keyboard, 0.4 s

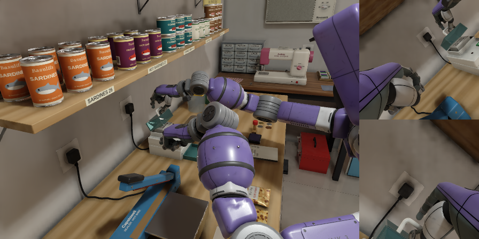R -111 393 930, -42 88 23, -81 -48 34, 12, tips 15 27 125, 15 65 125, 6 44 75, -10 40 66. L -36 414 616, -26 96 11, 76 27 -59, 0, tips 33 -78 95, 28 -110 122, 5 -40 64, -10 -38 59. Camera 587, -2 44 90, 100 5 0

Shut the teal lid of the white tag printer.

R> d28 f25 s12 i1 j1 x2 thumb 0 1 -1
